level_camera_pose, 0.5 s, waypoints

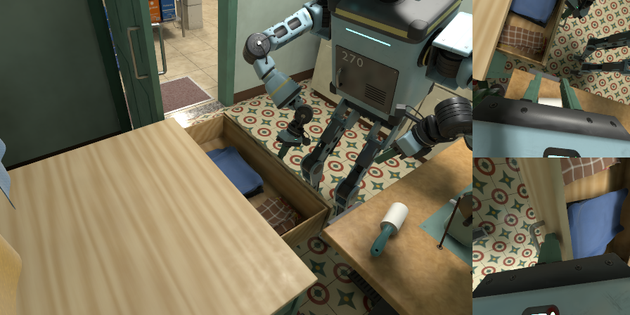R 215 855 935, -36 89 -26, -74 -45 -51, 0. L 439 563 639, -32 88 35, 75 1 66, 37. Base. Camera 974, 3 68 74, 100 -4 0
R554714484464589474426455449000 L610641410468588535575501566037 B500500500

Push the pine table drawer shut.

R543714476457585469430448452000
